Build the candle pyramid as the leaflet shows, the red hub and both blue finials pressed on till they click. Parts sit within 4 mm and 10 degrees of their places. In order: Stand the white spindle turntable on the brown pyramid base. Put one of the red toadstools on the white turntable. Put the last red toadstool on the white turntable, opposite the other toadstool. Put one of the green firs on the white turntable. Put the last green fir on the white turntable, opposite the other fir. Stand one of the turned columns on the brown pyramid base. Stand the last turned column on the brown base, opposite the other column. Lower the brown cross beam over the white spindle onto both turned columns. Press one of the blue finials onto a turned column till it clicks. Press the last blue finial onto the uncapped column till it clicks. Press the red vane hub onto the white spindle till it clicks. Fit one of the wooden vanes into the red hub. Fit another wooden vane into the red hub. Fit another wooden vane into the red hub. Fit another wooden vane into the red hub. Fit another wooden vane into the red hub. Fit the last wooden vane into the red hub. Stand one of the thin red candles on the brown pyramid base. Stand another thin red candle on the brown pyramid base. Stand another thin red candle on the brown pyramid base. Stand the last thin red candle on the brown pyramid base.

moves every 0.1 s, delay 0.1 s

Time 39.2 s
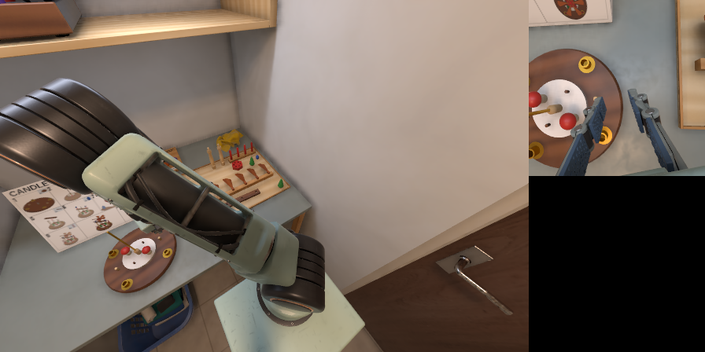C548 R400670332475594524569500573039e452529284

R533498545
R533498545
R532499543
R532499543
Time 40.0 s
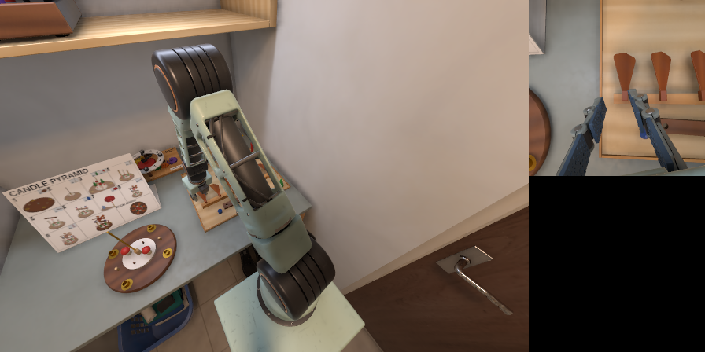C548 R428669370475594523568500573039e474528318

R532499543
R532499543
R533498544e529509522
R532498544500500500509e527511520
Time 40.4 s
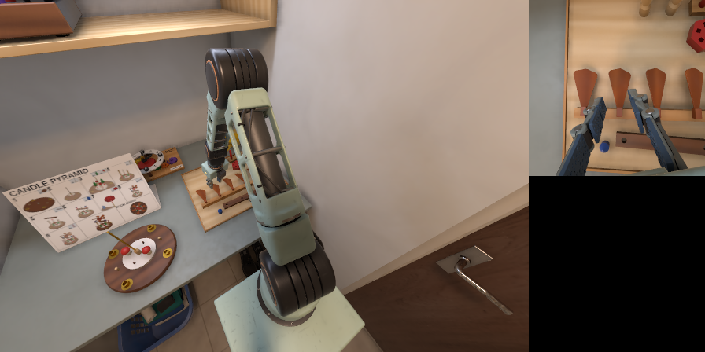C548 R444668391475594523568500574039e492532333

R531498544e526513519
R532499543e525514518
R532499543e524515517
R533498544e523517516
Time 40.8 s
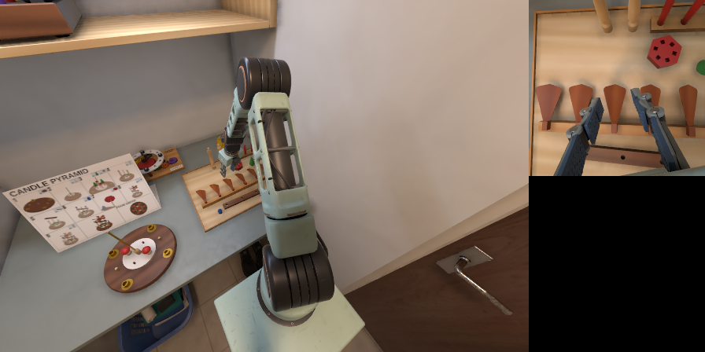C548 R458668410475594523568500574048e503538341

R532498544
R532498544
R532499543
R532499544
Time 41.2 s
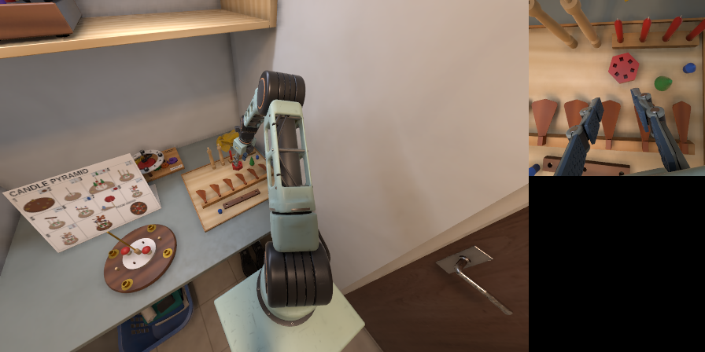C548 R470667427475594522568500574048e509545346

R528502539
R525505534
R516508523
R507510511
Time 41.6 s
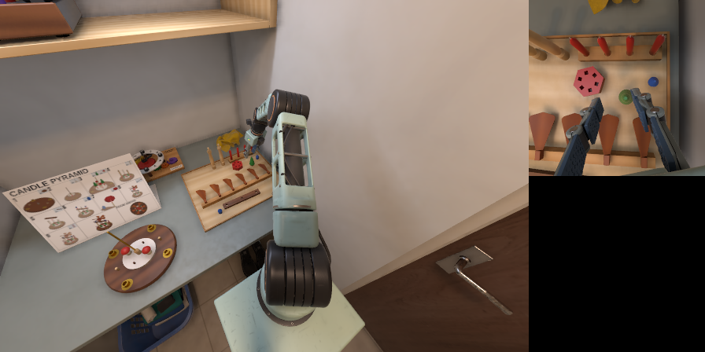C548 R482669443475594522568501574048e516559353

R501508503500500500500
hold
hold
hold
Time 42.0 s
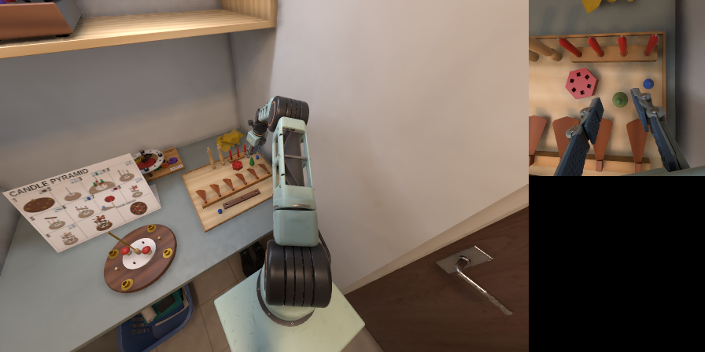C548 R483671444475594522568501574048e516562354

hold
R500506499
R500512499
R500521499
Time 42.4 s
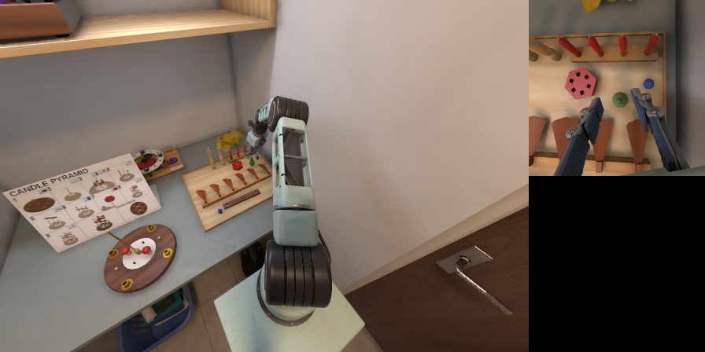C548 R482673444475594522568501574048e516563355

R500526500
R500526500
R500521500501500500490
R500514500
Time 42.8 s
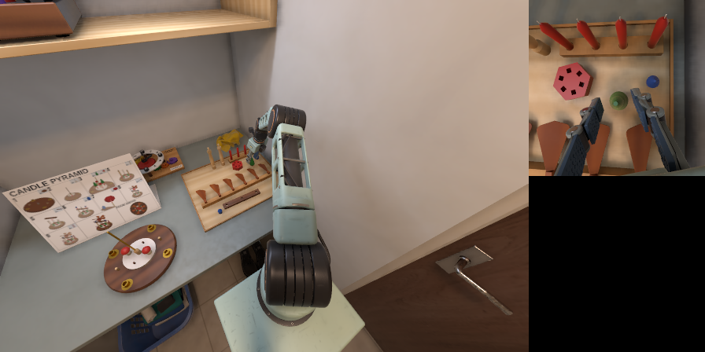C548 R482684444475594522567501574048e516570356

R500508500
R500504500
hold
hold
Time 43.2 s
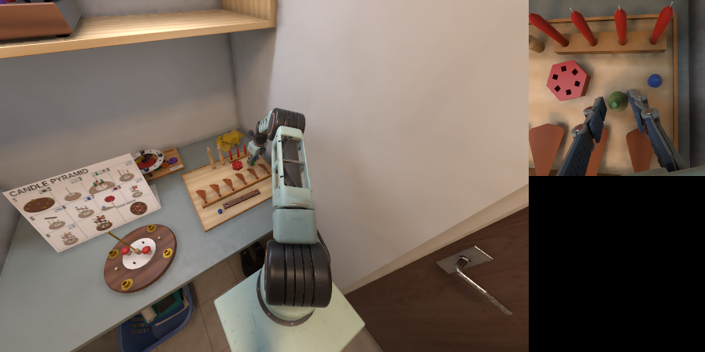C548 R482686444475594523568500574038e516571357

R500499500500501500485
hold
R500500500500500500500
hold
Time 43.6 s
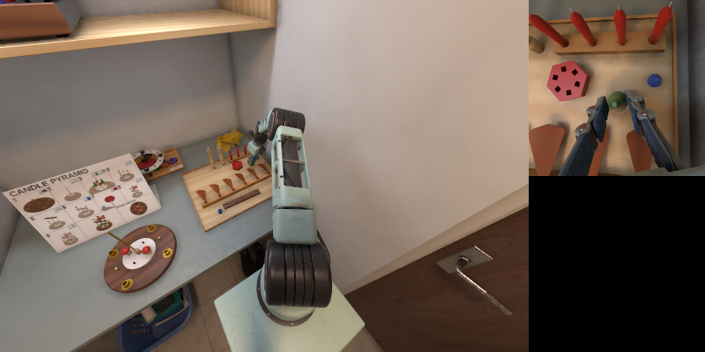C548 R482686444475594523568500573027e516571357

hold
hold
R499493499500500500496
R496485496500499500500
R487481486500495500500
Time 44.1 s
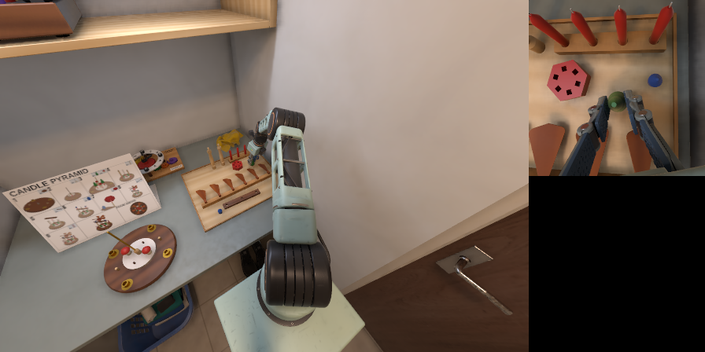C548 R482685444475594523568500573026e516570356

R477483474500490500500
R470488466500487500500
R465492461499485500500
R463494458499484500500
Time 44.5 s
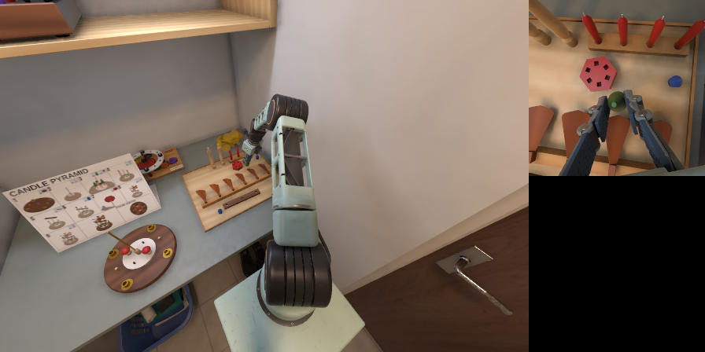C548 R474678434472594520558500581026e515559353

R463495459499484500500
R464495459499485500500
R463495459500485500500
R464495459500485500500
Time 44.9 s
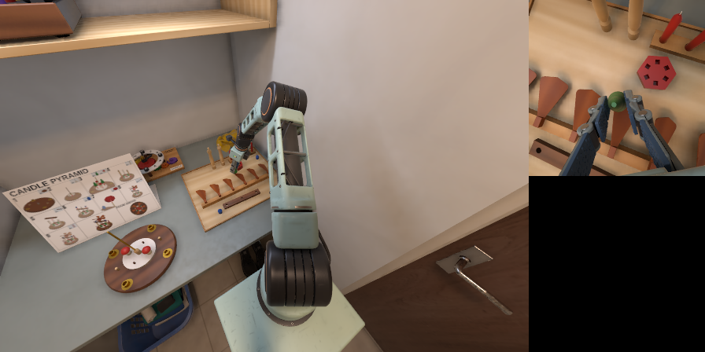C548 R456675414468594512535500594026e510550349

R463495458499484500500
R463495458499484500500
R464495459499485500500
R464495459500485500500
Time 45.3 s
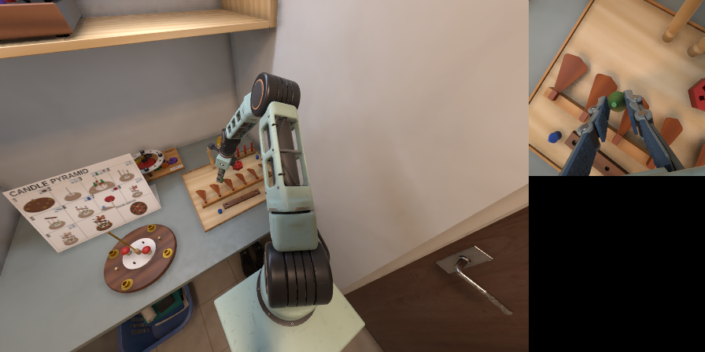C548 R440673396467594504513500599026e504545346

R463495458500484500500
R463495459499484500500
R464495459499485500500
R463496458499485501500
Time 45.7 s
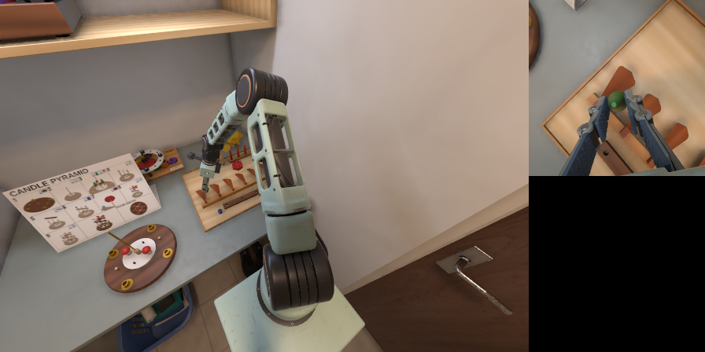C548 R426671380467594497492500600026e498543343

R463496458500484501500
R464497459500484500500
R463498458500485500500
R463499459500485500500
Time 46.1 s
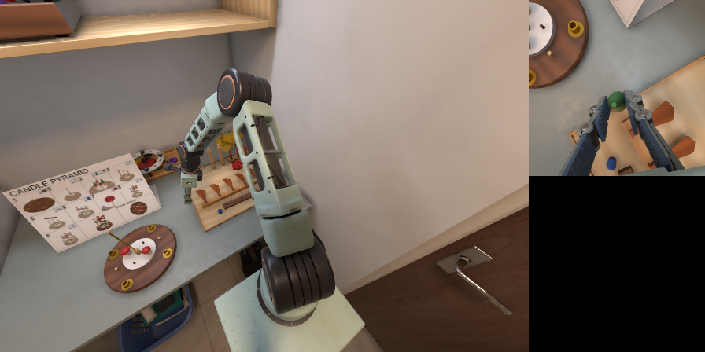C548 R410670362468594489469500595026e489543340

R464500459499485500500
R463502459499485501500
R462503459500485501500
R463505458500484500500
